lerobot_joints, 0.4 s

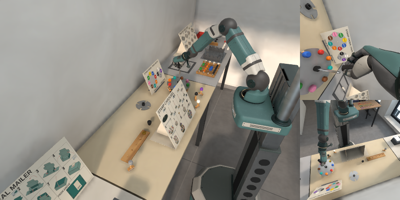R joints 43 46 96 -9 -47, 542 -467 274, -6 -54 -84, 99 -12 0, 14, tips 15 31 125, 24 59 125, 7 62 125. Torso joints 796. Base. Camera 366 1128 1139, 20 -77 -61, -97 -26 1
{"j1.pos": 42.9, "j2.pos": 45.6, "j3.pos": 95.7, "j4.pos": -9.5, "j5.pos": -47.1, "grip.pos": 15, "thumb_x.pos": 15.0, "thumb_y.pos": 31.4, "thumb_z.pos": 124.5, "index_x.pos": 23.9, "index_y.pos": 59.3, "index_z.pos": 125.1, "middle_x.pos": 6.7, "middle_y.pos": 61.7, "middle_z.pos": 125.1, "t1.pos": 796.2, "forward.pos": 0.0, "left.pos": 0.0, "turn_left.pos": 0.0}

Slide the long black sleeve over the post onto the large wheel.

{"j1.pos": 44.2, "j2.pos": 46.9, "j3.pos": 93.3, "j4.pos": -6.5, "j5.pos": -43.5, "grip.pos": 0, "thumb_x.pos": 14.4, "thumb_y.pos": 40.0, "thumb_z.pos": 122.4, "index_x.pos": 22.8, "index_y.pos": 57.2, "index_z.pos": 124.7, "middle_x.pos": 6.0, "middle_y.pos": 55.5, "middle_z.pos": 122.6, "t1.pos": 796.2, "forward.pos": -0.2, "left.pos": 0.0, "turn_left.pos": 0.0}
